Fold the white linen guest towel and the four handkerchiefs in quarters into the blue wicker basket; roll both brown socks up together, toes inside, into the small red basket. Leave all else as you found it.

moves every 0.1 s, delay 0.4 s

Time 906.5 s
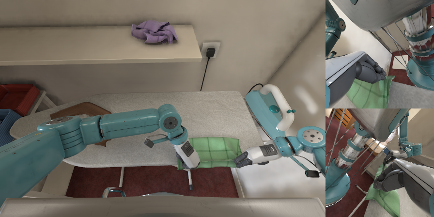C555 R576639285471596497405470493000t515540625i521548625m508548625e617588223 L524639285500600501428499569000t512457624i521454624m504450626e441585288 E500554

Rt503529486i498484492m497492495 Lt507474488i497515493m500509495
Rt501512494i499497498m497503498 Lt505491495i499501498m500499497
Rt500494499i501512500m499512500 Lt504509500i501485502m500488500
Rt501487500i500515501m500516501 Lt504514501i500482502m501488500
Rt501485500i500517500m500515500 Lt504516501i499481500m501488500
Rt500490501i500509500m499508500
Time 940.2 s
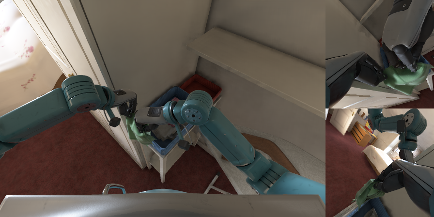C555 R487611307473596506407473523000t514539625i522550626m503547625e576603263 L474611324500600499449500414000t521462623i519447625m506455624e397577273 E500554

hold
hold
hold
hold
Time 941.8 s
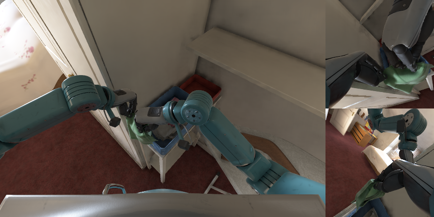C555 R487611307473596507407472523000t514539625i522550626m503547625e575603263 L474611324500600500449499414000t521462623i519447625m506455624e396577273 E500554

hold
hold
hold
hold
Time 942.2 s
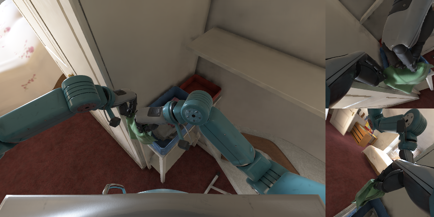C555 R487611307473596507407472523000t514539625i522550626m503547625e575603263 L474611324500600500449499414000t521462623i519447625m506455624e397577273 E500554

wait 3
R498500499 L498501498
R496501497500501500500e502498502 L496501497
R493502494e503498503 L493502495
R492502492500502500500e501500501 L491503493
R490503491500502500500e496502498 L490503491
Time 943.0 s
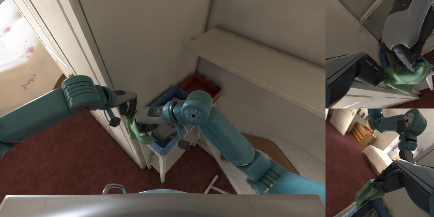C555 R487611307473596507407472523000t514539625i522550626m503547625e575603263 L474611324500600500449499414000t521462623i519447625m506455624e396577273 E500554

R488504490500502500500e496501499 L488503490
R488503490500502500500e497500501 L489503491
R490502492e498500501 L491503492
R493502495500501500500e497501499 L493503494500499500500
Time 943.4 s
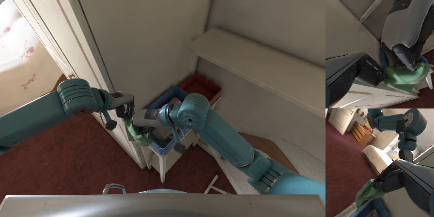C555 R485611305473596507407472525000t514539625i522550626m503547625e575603264 L472611322500600500449499414000t521462623i519447625m506455624e394577270 E500554

R496502496500501500500e497501498 L495502496
R498501497
R499500499 L499500500
hold
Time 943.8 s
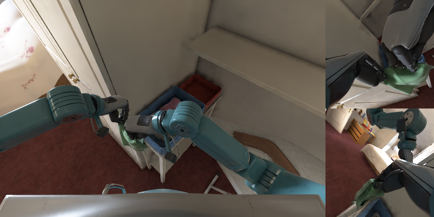C555 R480613301474596508408472528000t514539625i522550626m503547625e574603264 L467613318500600500449500414000t521462623i519447625m506455624e389575265 E500554

hold
hold
R500501500 L500501500
R500507500e503504504 L500506500e502511498
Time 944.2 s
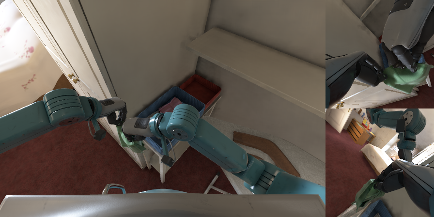C555 R478613300474596508408472528000t514539625i522550626m503547625e573603263 L465613317500600500450500414000t521462623i519447625m506455624e388574264 E500554

R500515500e505512507 L500515500e503524496
R500522501e506518507 L500523500e504531496
R500526501e506519505 L500526500e503531495
R500524500e505519504 L500524500e503528496
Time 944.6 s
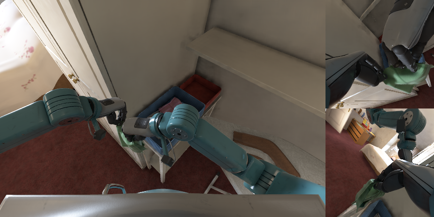C555 R478613300474596508408472528000t514539625i522550626m503547625e573603263 L465613317500600500450500414000t521462623i519447625m506455624e388574264 E500554

R500520500e503519504 L500520500e502526498
R500519500e503519505 L500519500e502526499
R500517500e502519506 L500517500e502526499
R501511500e501517508 L500512500e502524501
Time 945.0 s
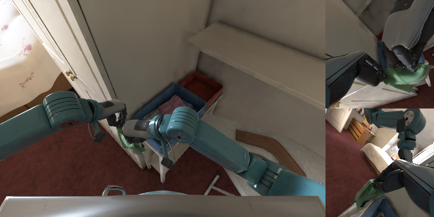C555 R478615298474596508408473528000t514539625i522550626m503547625e575602264 L465615315500600499450499414000t521462623i519447625m506455624e389578260 E500554

Re501508506 L500504500e502514501
hold
hold
hold
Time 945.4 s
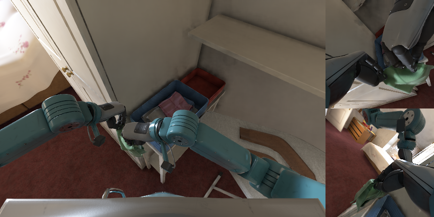C555 R478615296474596508408472528000t514539625i522550626m503547625e576602265 L465615313500600500450500414000t521462623i519447625m506455624e390581258 E500554

hold
hold
hold
hold
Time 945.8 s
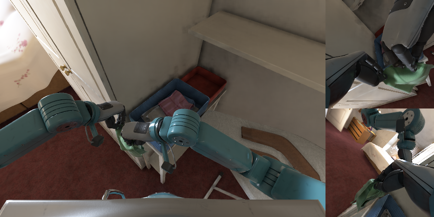C555 R479613296474596508408472528000t514539625i522550626m503547625e577601266 L465613313500600500450500414000t521462623i519447625m506455624e391582257 E500554

hold
hold
R501501502500501500500 L502500502
R504502504 L504501504
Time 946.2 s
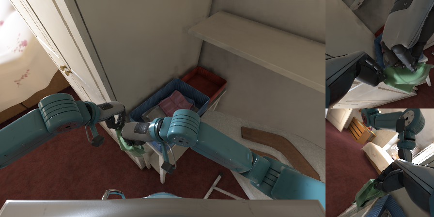C555 R479613296474596508408472528000t514539625i522550626m503547625e577601266 L465613313500600500450500414000t521462623i519447625m506455624e391582257 E500554

R507502507500502501500 L507502507
R510503509501503502500 L510503510501500499500
R512504511501503502500 L512504511
R513505512500503501500 L512505512
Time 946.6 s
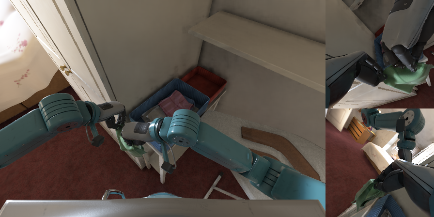C555 R479613296474596508408472529000t514539625i522550626m503547625e577601265 L465613313500600500450500414000t521462623i519447625m506455624e391582258 E500554

R513506513500503501500 L513505513501500500500
R513505513501503502500 L513505513
R514506513501504502500 L513505513501500499500
R514506513501504501500 L513505513
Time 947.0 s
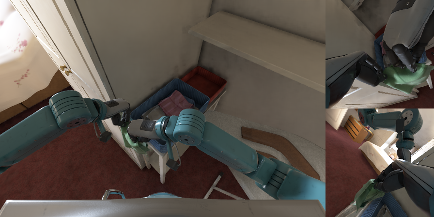C555 R482614300472595510410470532000t514539625i522550626m503547625e581601264 L469614317501600500450501414000t521462623i519447625m506455624e395585261 E500554

R513506512501504501500 L513506513
R513506512501504502500 L513507513501500499500
R513507512501504503500 L513507513
R513508512501503503500 L513507512
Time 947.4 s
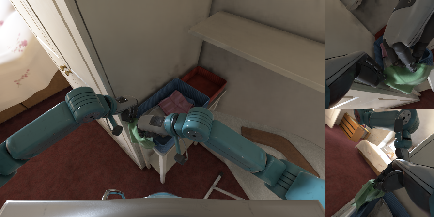C555 R488617305470595512412468536000t514539625i522550626m503547625e586600262 L475617323501600501450502414000t521462623i519447625m506455624e401588265 E500554

R513508513501503502500 L512507512501500499500
R513507513501504502500 L512507513
R513507512502504502500 L513506513
R513507512502504502500 L513506512501500500500
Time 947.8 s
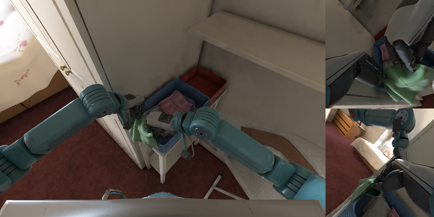C555 R494619311468594515416465541000t514539625i522550626m503547625e591600260 L481620328502600502449503414000t521462623i519447625m506455624e408590269 E500554

R514507512501503502500 L513506512501500499500
R514506513500502502500 L513505513501500499500
R513505514501502501500 L513505514501500499500
R513505513501502501500 L513505513
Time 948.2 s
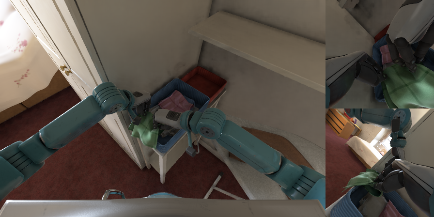C555 R500623317466592519419461544000t514539625i522550626m503547625e595599258 L486623334503600503449504414000t521462623i519447625m506455624e414591272 E500554

R513504512500502501500 L513505512501500499500
R514504513 L513504513
R514504514501501500500 L513504514
R513504513501502501500 L513504513501500499500
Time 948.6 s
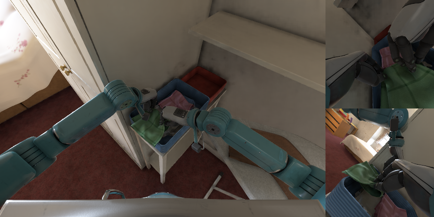C555 R505625322465591521422459547000t514539625i522550626m503547625e598597258 L492625340504600504449505414000t521462623i519447625m506455624e420592275 E500554

R512504511 L512503512
R511503510 L510502510
R508502508500501500500 L508501508
R505501505 L505501505501500500500
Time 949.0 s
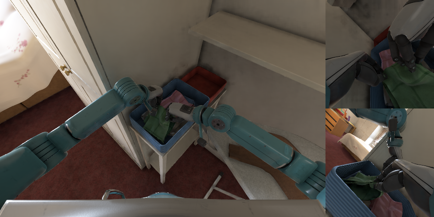C555 R511627328464591523423458548000t514539625i522550626m503547625e602594260 L498627345505600504449506414000t521462623i519447625m506455624e426591278 E500554

R503500503 L502500503
L501500501
hold
hold
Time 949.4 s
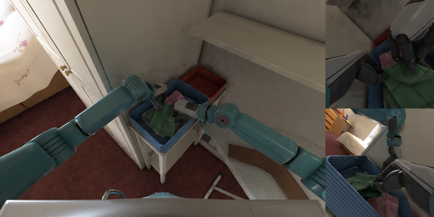C555 R516628333464590523425457550000t514539625i522550626m503547625e604592261 L503628350506600505449507414000t521462623i519447625m506455624e431590281 E500554

hold
hold
R501501501 L501501501
R503501502 L502501502
R505501504500501500500 L504501504
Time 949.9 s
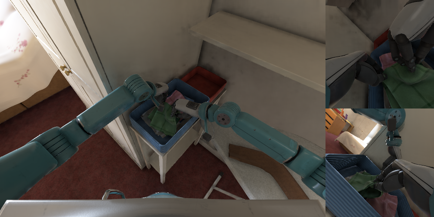C555 R517628333464590524425457550000t514539625i522550626m503547625e604591262 L503628351506600506449508414000t521462623i519447625m506455624e432590281 E500554

R507502505 L506502505500500499500
R508503506500501500500 L507503505
R509503507501501500500 L507503506
R509503508 L508503507501499500500
R509504508500501500500 L508503507
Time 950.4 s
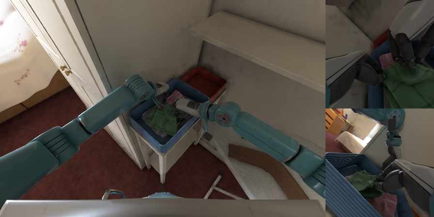C555 R517629334464590524425457550000t514539625i522550626m503547625e605591262 L504629351506600506449508414000t521462623i519447625m506455624e433590282 E500554

R508504507 L508504507501500499500
R508504507500502500500 L507504507
R508504508 L507504507
R508505508 L507504507
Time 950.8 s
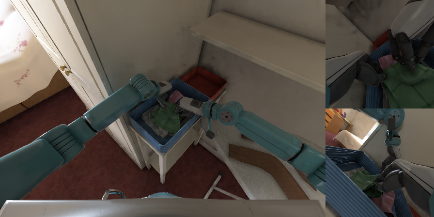C555 R521630337464590525426456551000t514539625i522550626m503547625e606589263 L507630354506600506450508414000t521462623i519447625m506455624e437589283 E500554

R508505507 L507505507
R508505507 L507505507
R507505507 L506504507
R506504506 L505504506
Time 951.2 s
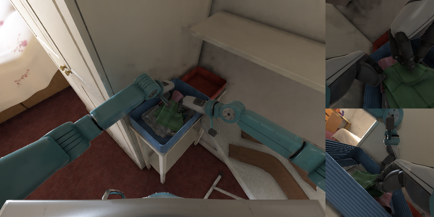C555 R524631340464590525427456552000t514539625i522550626m503547625e607588264 L510631357507600507450510414000t521462623i519447625m506455624e441588284 E500554

R504503504 L504504504
R503502503 L503502503
hold
hold
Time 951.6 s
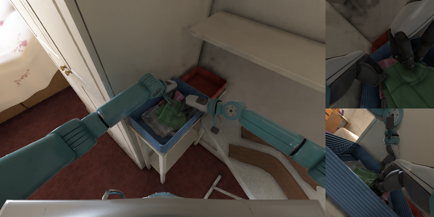C555 R528634344465590525427456552000t514539625i522550626m503547625e607587265 L514634360507600507450510414000t521462623i519447625m506455624e446587286 E500554

hold
R500500500
L500501500
R499501500500501500500
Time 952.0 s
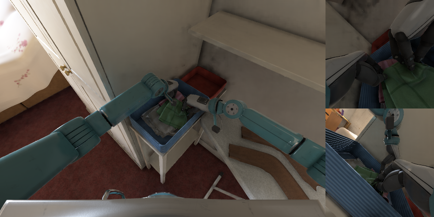C555 R529635345465590525427456552000t514539625i522550626m503547625e606587266 L515635362507600507450510414000t521462623i519447625m506455624e448586286 E500554

R498501499499503499500 L500502500
R498501498499504499500 L500502501500501500500
R498502499499504499500 L501502501
R496502498498505498500e497503498 L501502501500502500500
R496502498498505498500 L501503501
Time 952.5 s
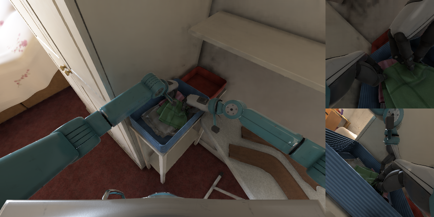C555 R529635345465590526427456553000t514539625i522550626m503547625e606587266 L515635362507599507450510414000t521462623i519447625m506455624e448586286 E500554

R496502498499505499500 L501503502501501500500
R496502499499505499500 L501502501501501500500
R497502499499505498500 L501502501500502500500
R498501499499504498500
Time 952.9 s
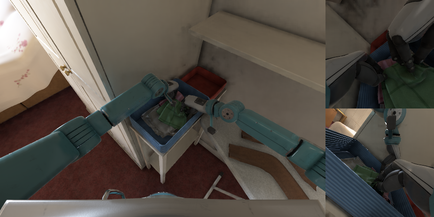C555 R528636344469592526430460559000t514539625i522550626m503547625e606588265 L515636362507600507448510415000t521462623i519447625m506455624e448586287 E500554

R499501499499503499500 L500501501
hold
hold
R501500501 L501500500
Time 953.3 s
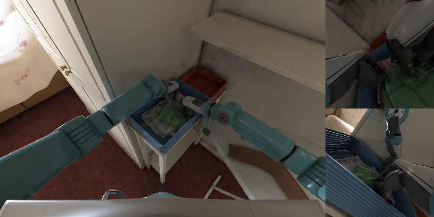C555 R527637344473593527434462564000t514539625i522550626m503547625e602592262 L516637363507599507446510416000t521462623i519447625m506455624e449586287 E500554

R502500501500499500500 L501499500
R504499502500498500500 L501499501
R504499503500497500500 L502498502
R504498503500496500500 L502498502500501500500
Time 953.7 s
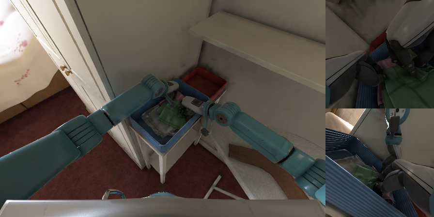C555 R526637344474593526435463566000t514539625i522550626m503547625e601594261 L516638363507599507446510416000t521462623i519447625m506455624e449585287 E500554

R504499502500496501500 L502498502
R504499502 L503499503500501500500
R503500501500500500500 L504499503501502500500
R501500501500501499500 L505500503501503501500
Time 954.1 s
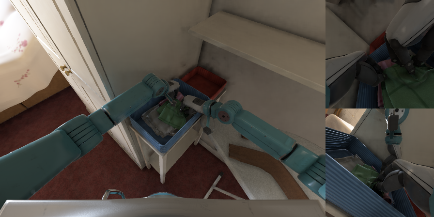C555 R528637345473593526432463564000t514539625i522550626m503547625e603592263 L517637363507599507446510417000t521462623i519447625m506455624e450585287 E500554

R501501500 L505501503500503501500e503492507
R501501500500501500500 L505501503500503500500e502491508
R501501500500502500500 L503501503e502492505
L503500502500502500500e503493504
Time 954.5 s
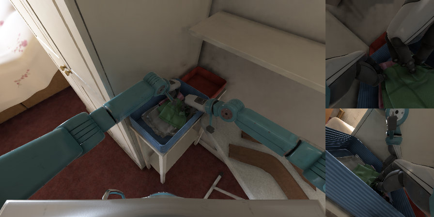C555 R529636346472593525431462562000t514539625i522550626m503547625e605589265 L518637364507599507444510418000t521462623i519447625m506455624e451584288 E500554

L503500502e502495504
Le501498502
hold
hold
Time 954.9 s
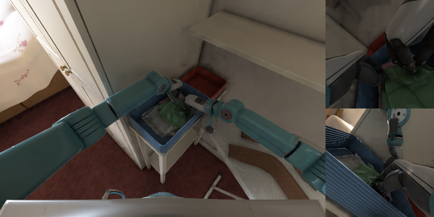C555 R530637346473593526432463563000t514539625i522550626m503547625e604590264 L520637365507599507441510420000t521462623i519447625m506455624e453580291 E500554

hold
hold
hold
Rt504530486i497480490m502492495 Lt498476490i500518492m499507496
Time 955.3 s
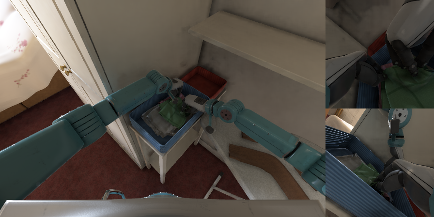C555 R530637345473593526432463563000t514539625i522550626m503547625e604590264 L521637366507600507440510421000t521462623i519447625m506455624e453579292 E500554

Rt502516493i498492496m501501498 Lt496489496i501507497m499496499
Rt501498498i499508500m501511500 Lt494504500i501492500m498485500e497497502
Rt501492500i500511500m501512501 Lt493509501i500489500m497482501
Rt502490500i500512499m501513500 L500500500t493511502i500488500m498482501
Ri500508500m501508500 L500500499m499491501
Rt500497500i500503500m501503500 Lt499503500i500498500m500497500
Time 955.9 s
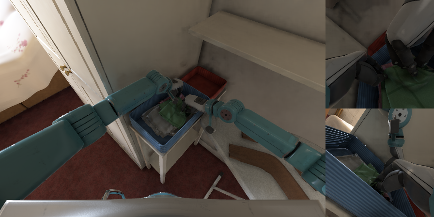C555 R530637345473593526432463563000t514539625i522550626m502547625e604590264 L521637366507600507440510421000t522462623i521447625m507455625e453579292 E500554

hold
Ri500499500 Lm500501500
Ri500499500
hold
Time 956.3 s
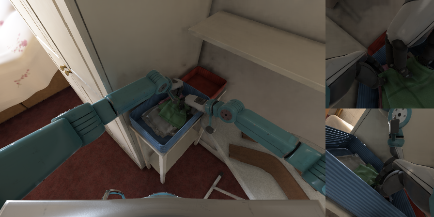C555 R529636345473593526432463563016t515532624i521563625m504562625e604590264 L520637366507599507440510421021t515471625i521435625m504435625e453578292 E500554

hold
Rt499500501
L500500499
Le497497501
Rt500501500
R499499500
L499500500
hold
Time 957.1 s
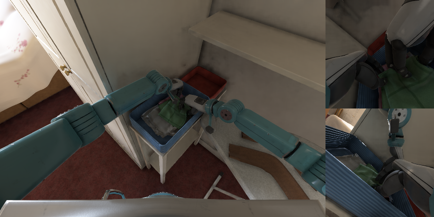C555 R530637345473593526432463563016t515531625i521562625m504562626e604590264 L520637365507600507440510421021t515471624i521435625m504435625e452578292 E500554

R500500500
hold
R501499499499500499500 L500499500
R503498498 L500496500
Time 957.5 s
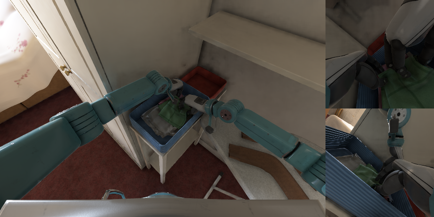C555 R529637345473593526432463563016t515532625i521562625m504562626e604590264 L520637365507600507440510421021t515471624i521435625m504435625e452578293 E500554

R505496496498501498500 L500492500
R507494494497501497500 L499489499
R508491493497500497500 L499487498
R508490492497500497500 L498488498
R507489492 L496490496
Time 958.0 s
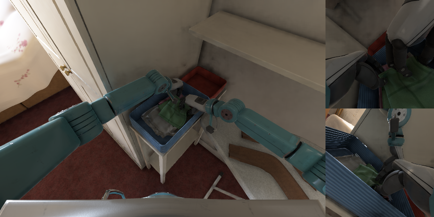C555 R530636345474593525432464564016t515532625i521562625m504562626e605590264 L520636365507600507440510421021t515471624i521435625m504435625e451578293 E500554

R506488492499501499500t500498500 L494492493499499501500
R505487492 L492494490
R505486492500501500500 L490495488498499501500
R503486492 L488495486498499501500
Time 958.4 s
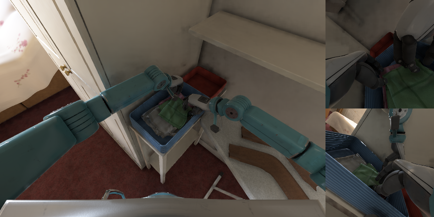C555 R534632341479595521431470566015t515533625i521562625m504562626e608588262 L519631365507599507440510421021t515471624i521435625m504435625e448577294 E500554

R503486491500501500500 L487495485499499501500
R503487491500501500500t500501500 L487496484499499501500
R503489491500501500500 L488496484498499501500
R503490491499501500500 L489495486498499501500
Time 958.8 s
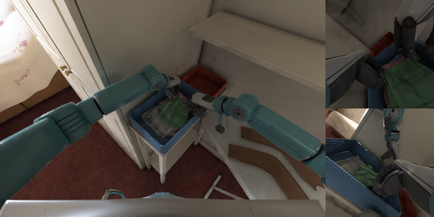C555 R536626338479596521432471567016t515531625i521562625m504562626e611587260 L516628360505600505441508420021t515471624i521435625m504435625e443578293 E500554

R503491491500502500500 L489495487
R504492490500502500500 L490495487499500501500
R504492489500502500500 L490495487
R503492489 L490495487499500501500
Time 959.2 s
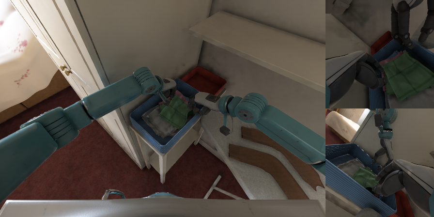C555 R537621335480596521433471568016t515531625i521562625m504562626e614585257 L511626354504600504442506419021t515471624i521435625m504435625e435580291 E500554

R503493488500502500500 L490495486
R503493488 L490495486499500501500
R503493487500502500500 L491494487499500501500
R503494487 L491494487498500501500
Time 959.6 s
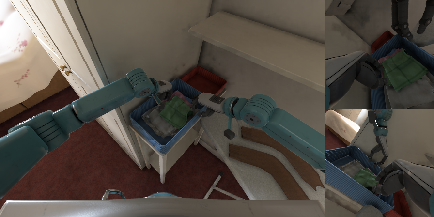C555 R539617330480596522435470570015t515532625i521562625m504562626e617584254 L505623347503600503442504418021t515471624i521435625m504435625e428581288 E500554

R503495487499502500500 L490495486e487496498
R503495487 L491495487499500501500
R502497488500501500500 L492495489
R501498490500501500500 L494496491
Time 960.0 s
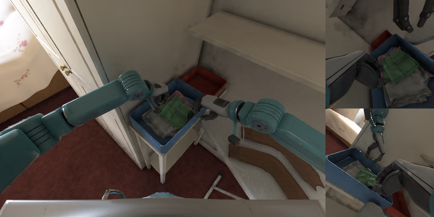C555 R540614325481595522437470572015t515532625i521562625m504562626e620583250 L502621342502600502442503418021t515471624i521435625m504435625e423582286 E500554

R501498493500501500500 L496497493
R501499496 L497499496499500501500
R500500498
L500500500
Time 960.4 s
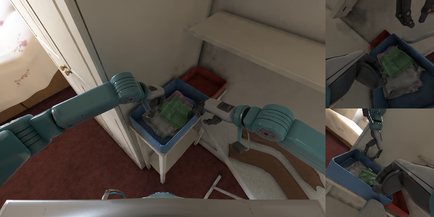C555 R541612319481596522439471573015t515532625i521562625m504562626e622581246 L497619336501600501442501418021t515471624i521435625m504435625e418581285 E500554

hold
hold
hold
hold
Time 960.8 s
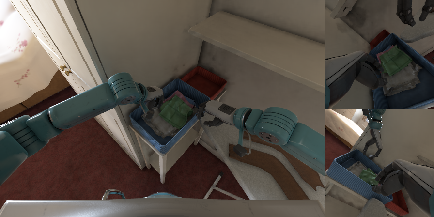C555 R542612317481596523439471574015t515532625i521562625m504562626e623581245 L496618334500600500442500418021t515471624i521435625m504435625e416581284 E500554

R500497500 L500498500
R500493500e501492501 L500493500e502498496
R500488500e500486500 L500488500e503493494
R500484500e499483498 L500484500e503488494
R500481500e499481498 L500481500e503484494
R500477500e499478499 L500477500e503481495
R500474500e500477500 L500473500e502480496
